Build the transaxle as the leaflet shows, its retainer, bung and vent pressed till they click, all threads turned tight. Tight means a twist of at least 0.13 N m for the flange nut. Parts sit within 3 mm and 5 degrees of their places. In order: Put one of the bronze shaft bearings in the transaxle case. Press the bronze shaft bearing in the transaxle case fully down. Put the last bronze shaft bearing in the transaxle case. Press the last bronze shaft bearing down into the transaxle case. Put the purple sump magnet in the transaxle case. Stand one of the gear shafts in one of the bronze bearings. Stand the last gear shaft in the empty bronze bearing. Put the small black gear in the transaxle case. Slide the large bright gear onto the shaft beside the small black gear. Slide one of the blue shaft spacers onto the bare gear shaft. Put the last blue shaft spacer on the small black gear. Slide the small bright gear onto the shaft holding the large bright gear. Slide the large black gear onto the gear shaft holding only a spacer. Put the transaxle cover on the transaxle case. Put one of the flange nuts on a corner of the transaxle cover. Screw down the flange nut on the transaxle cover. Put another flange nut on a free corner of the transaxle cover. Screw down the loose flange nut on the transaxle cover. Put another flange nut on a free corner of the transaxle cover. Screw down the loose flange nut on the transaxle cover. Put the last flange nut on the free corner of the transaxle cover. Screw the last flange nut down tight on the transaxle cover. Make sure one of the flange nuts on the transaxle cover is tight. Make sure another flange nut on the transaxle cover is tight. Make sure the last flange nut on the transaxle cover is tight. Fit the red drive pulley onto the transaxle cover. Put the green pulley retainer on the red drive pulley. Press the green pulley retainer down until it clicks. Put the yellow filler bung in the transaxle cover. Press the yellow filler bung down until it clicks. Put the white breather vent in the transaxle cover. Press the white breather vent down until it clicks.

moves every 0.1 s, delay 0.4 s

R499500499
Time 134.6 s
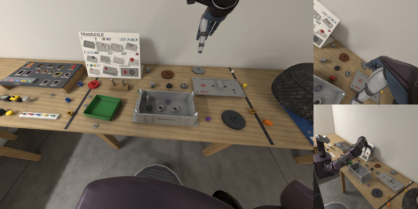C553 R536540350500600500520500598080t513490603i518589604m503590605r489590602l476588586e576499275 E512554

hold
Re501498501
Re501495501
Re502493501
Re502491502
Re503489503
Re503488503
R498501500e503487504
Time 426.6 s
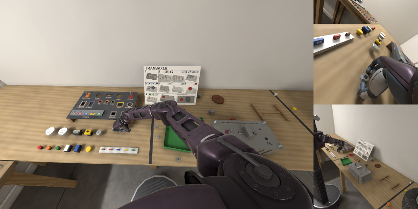C549 R435665331500600499400500497015t514520591i514559591m505536562r492533556l482533550e511586313 E480550

Rt500504500i501495500
Ri501495500
Rt500500499i500498499
Rt500503498i500497497m500500498r500500498l500500498
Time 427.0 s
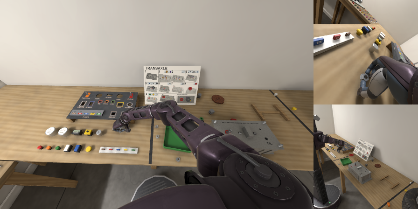C549 R435665331500600499400500497010t515522591i515553592m505536562r492533556l482533550e511586313 E480550

Rm500500497l501500498
Rt501505498i501496498r500500497
Rm500500497l501501498
Rt500503499r500500498l500500498
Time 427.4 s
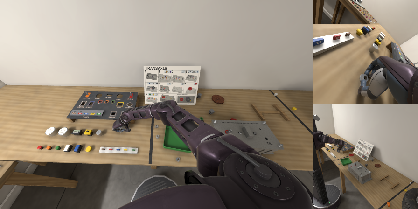C549 R435665331500600499400500497007t514524591i515550592m505536562r492533556l482533550e511586313 E480550

Rm500500497r500500498l500500498
hold
R499493499m500500497r500500498l500501498
R499481499
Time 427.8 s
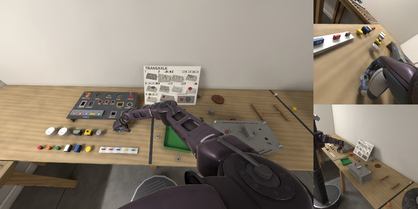C549 R435665331500600499400500497006t515525590i515551592m505536559r492533553l483533547e511586313 E480550

R500472499
R501470499m500501499r500501499l500501499e506472515
R500473499
R500481499
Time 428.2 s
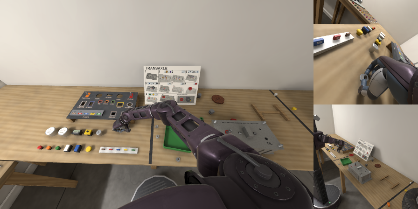C549 R435664330500600499400500497006t515525590i515551592m505537556r492533551l482533545e511585314 E480550

R500488499
R500492499r499501499
R499496498
hold
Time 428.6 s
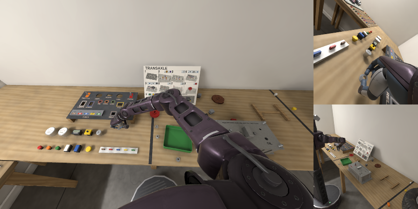C549 R435652331500600500400500497006t515525590i515551592m505537554r492534549l482535544e513575319 E480550

hold
hold
B497498500
B490491500
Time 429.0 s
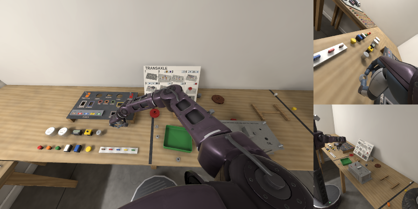C549 R435649331500600499400500497006t515525590i515551592m505537554r492535549l482535544e514572321 E480550

B480481500
B470472500
B463465500
B458461499
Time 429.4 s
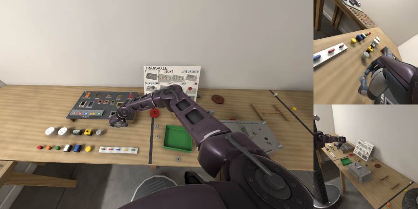C549 R436649330501600499400501497006t515525590i515551592m505537554r491535548l482535544e515572320 E480550

B456459499
B456459500
B459463500
B465468500
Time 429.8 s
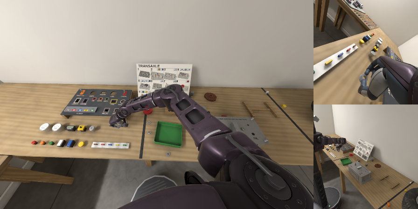C549 R435649330500600500400500497006t515525590i515551592m505537554r491535548l482535544e512572322 E480550

B474476500
B483484500
hold
hold
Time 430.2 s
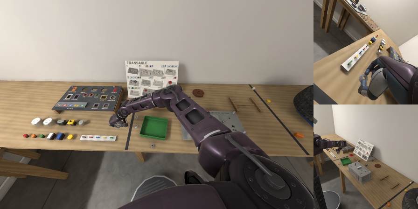C549 R435649331500600499400500497006t515525590i515551592m505537554r491535548l482535544e511572322 E480550

hold
hold
hold
hold
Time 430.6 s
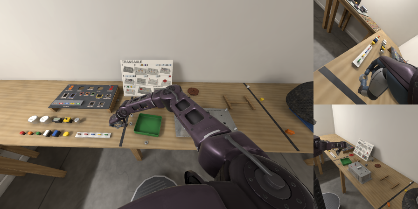C549 R434649331500600500400500497006t515525590i515551592m505537554r491535548l482535544e513572321 E480550

hold
hold
hold
hold
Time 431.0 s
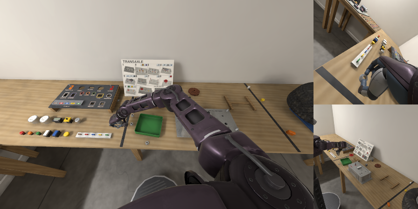C549 R435649330500600499400500497006t515525590i515551592m505537554r491535548l482535544e514572320 E480550

R502499498
R512497498500498500500
R524494498500495500500
R539492497500492500500
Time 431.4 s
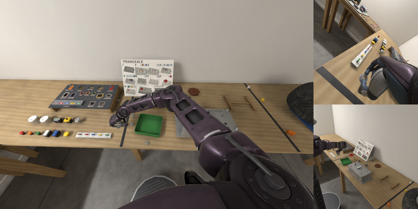C549 R435649330500600499400500497006t515525590i515551592m505537554r491535548l482535544e514572320 E480550

R548490495500490500500
R554488495500489500500e552490505
R556488494500489500500t500504498e553491501
R554489494500489500500e552494496
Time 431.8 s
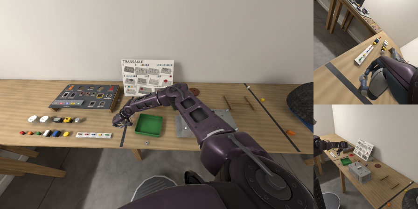C549 R442647330500600500400500492006t515525590i515551592m505537554r491535548l482535544e520571322 E480550

R555489494499489500500e551495492
R555489495499488499500
R555489495500488499500
R555489495500489500500
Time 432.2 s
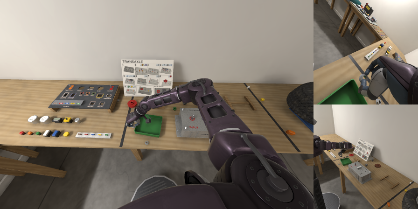C549 R465643329500600500403500477006t515525590i515551592m505537554r491535548l482535544e541567324 E480550

R555488495499489500500
R555488495499489500500e540490479
R555489495500488499500e537488478
R555489495500488499500e534488477
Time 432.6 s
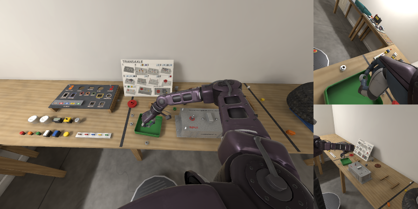C549 R486639327500600501407500462006t515525590i515551592m505537554r491535548l482535544e562565320 E480550

R554489495499489499500
R551490496499490500500
R547491496500490500500
R539494496500492499500
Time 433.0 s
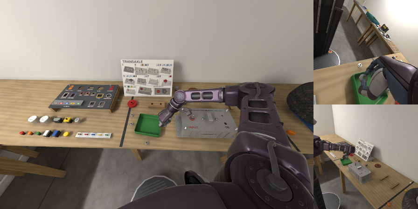C549 R512633326500600501416500446006t515525590i515551592m505537554r491535548l482535544e579561311 E480550

R530497497500494499500
R518502499499496499500
R508506500
R501506500
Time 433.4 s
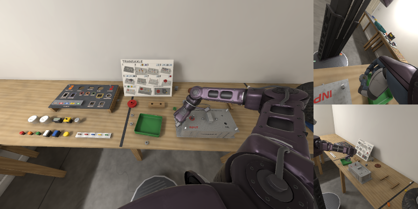C549 R533629324499600501424500434006t515525590i515551592m505537554r491535548l482535544e590558301 E480550

R499504499
R499502499
hold
hold
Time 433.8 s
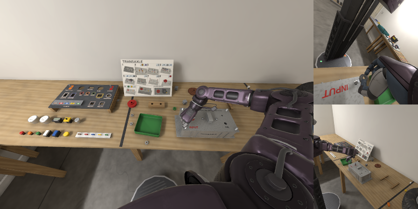C549 R540630324500600500428500431006t515525590i515551592m505537554r491535548l482535544e593557298 E480550

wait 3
R499506500
R499511500
R499511500
R499508500
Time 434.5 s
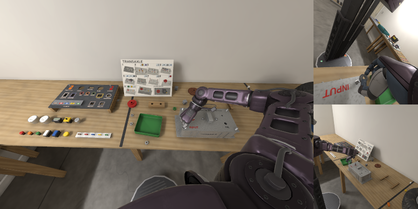C549 R540631324500600500428500431006t515525590i515551592m505537554r491535548l482535544e593557298 E480550

R499506499
R499504499
hold
hold
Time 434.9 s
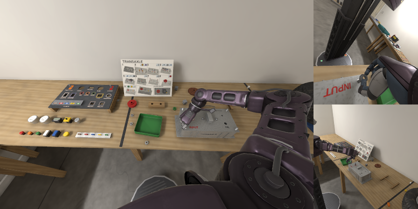C549 R540635324500600500427500431006t515525590i515551592m505537554r491535548l482535544e592559299 E480550

hold
R499504499
R499507499501501500500t501504498i500496499
R499506500500507500500
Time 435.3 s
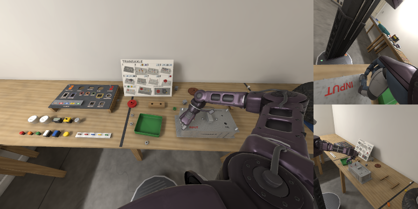C549 R540637324500600500427500431006t515525590i515551592m505537554r491535548l482535544e591560300 E480550

R499505500500514500500
R499504500500518500500
R499504499500519500500
R499504499499520500500
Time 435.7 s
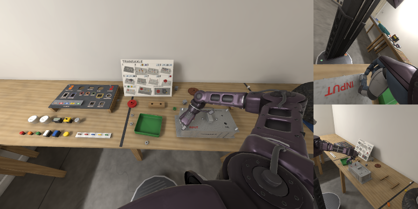C549 R540638324500600500427500432006t515525590i515551591m505537554r491535548l482535544e591560300 E480550

R499503499499520500500
R499503499500520500500
R499503499500518500500
R498503499500511500500
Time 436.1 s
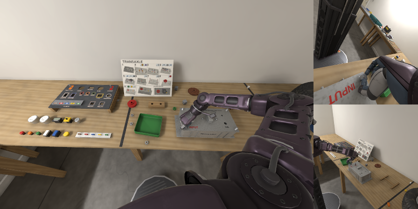C549 R540638325500600501413500450006t515526589i515551592m505537554r491535548l482535544e594559297 E480550

hold
hold
Rt501502500i501496498
Rt500501500i500499499
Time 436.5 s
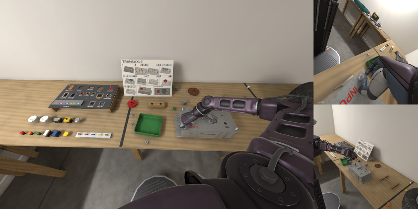C549 R540638325500600500403500476006t515526589i515551592m505537554r491535548l482535544e598558292 E480550

Rt500499500i500501500
R498503499t499496501i499503500
Rt499494501i499505500
hold
Rt500499500i499504500m500500501r500500501l500500501
Ri500502500m500499504r500498502l500498502
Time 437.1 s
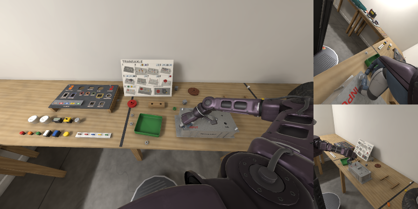C549 R540638325500600501402500479006t515526589i515552592m505537554r491535548l482535544e598558291 E480550

Rt500501501m500499506r501498503l500498503
Rm500499506r500499505l500499502
Rm500500504
Rl501500501
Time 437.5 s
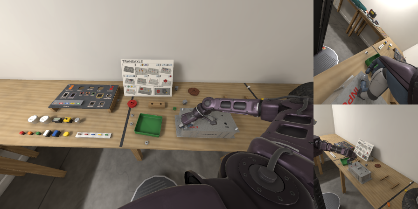C549 R540639325500600500402500479014t514520590i514557592m505538554r491535548l482535544e598558291 E480550

Rm500500501r500500502l501500501
R500500498m500500501l500500501
R504500491l500500501
R509500485l500500501
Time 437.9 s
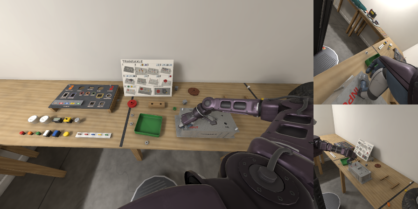C549 R540639325500600500402500479013t514521591i514558592m505536561r492533553l482533547e598558291 E480550

R512500492l500500501
R510499503l500500501
R502499508l500500501
R495500506
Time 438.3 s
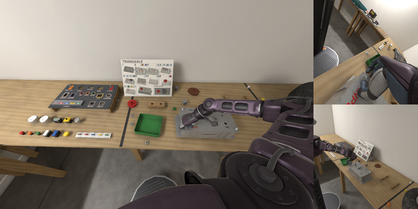C549 R541639322500600500402500479013t514521591i514558592m505536562r492533555l482533548e599558290 E480550

R493500507l501500501
R493500510i499500500e495499509
R495500512
R499500513
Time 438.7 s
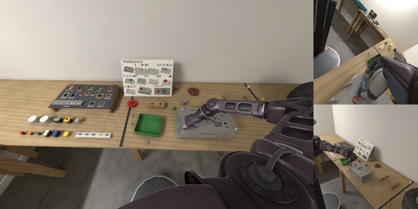C549 R544639323500600500402500479013t514521591i515558592m505536562r492533555l482533549e600557289 E480550

R503501510i499497499
R504501507
R496501505
R486501503i500496499
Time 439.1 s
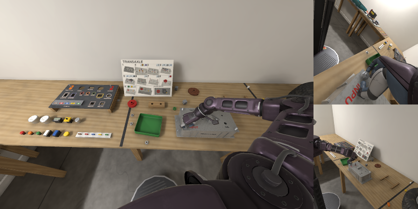C549 R543639326500600500402500479014t514521591i514560592m505536562r492533555l482533550e599557291 E480550

R481501497
R482500492i499500500
R492500491i500501501
R502500493
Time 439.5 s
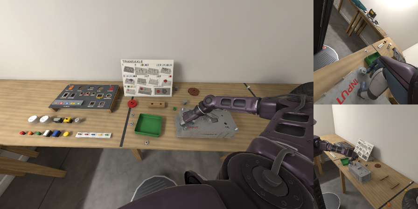C549 R542639328500600500402500479013t514521591i514558591m505536562r492533555l482533550e597558293 E480550

R505500491t503501499i500501500
R504499490
R502499488t506500499
R499500487t506501499
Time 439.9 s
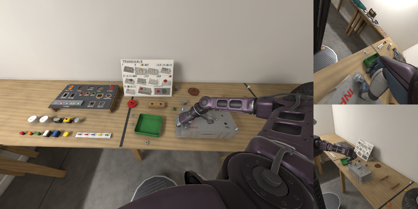C549 R537640326500600501402500479013t511521591i514557592m505536562r492533555l482533550e596558294 E480550

R494500489t505502498
R493499491
R502499494t501503498
R513499496t500503498
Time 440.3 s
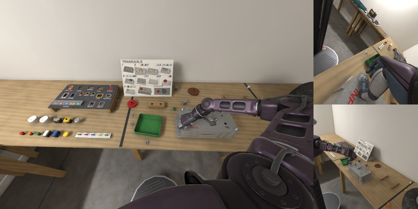C549 R539640323500600501402500479015t513519591i514558591m505536562r492533555l482533550e597558292 E480550

R518499502t498501500
R516499508t497499501
R506499508
R496500505
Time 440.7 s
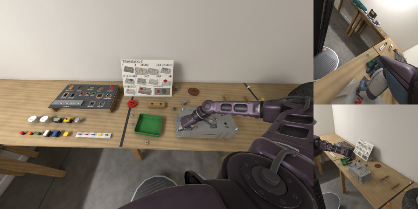C549 R540640320500600500402500479013t517521590i514558591m505536562r492533555l482533550e599557290 E480550

R493500507
R493499510i499500500
R495499513
R499500513
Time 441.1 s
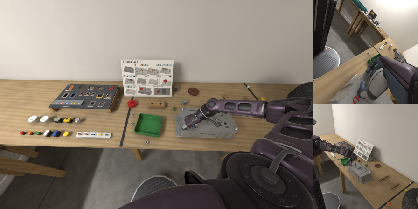C549 R544639323500600500402500479014t514521590i515558591m505536562r492533555l482533550e600557289 E480550

R503500510i499497499
R504500507i500496499
R496501505
R486501503i500495499
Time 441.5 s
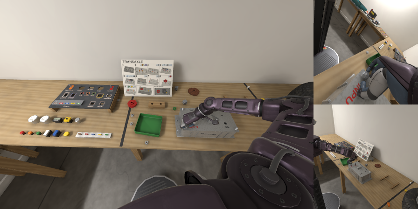C549 R543639326500600500402500479015t514521590i514560592m505536562r492533555l482533550e599557291 E480550

R481501497
R482500491i500500501
R492500491i500502500
R502500493i500502500
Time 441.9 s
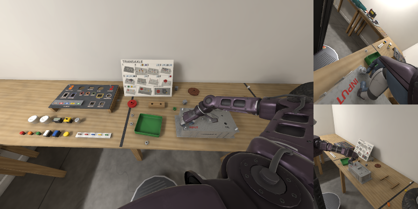C549 R542640328500600500402500479014t514520590i514557591m505536562r492533555l482533550e597558293 E480550

R505500492t503502500
R504499490
R501500488t505502499
R498500488
